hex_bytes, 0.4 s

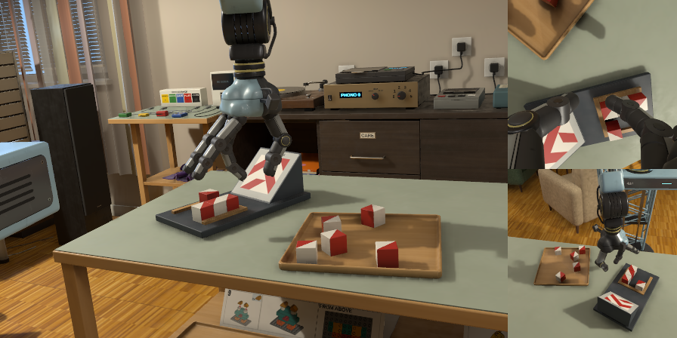R -21 263 1053, -3 100 -1, -92 -3 -39, 36, tips 0 -31 176, 30 124 157, 0 29 178, -30 125 157. Camera 380, -2 25 97, 100 9 0

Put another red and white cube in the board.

C545A08897ED7D2AE8C29800800800800800800800800800800800800
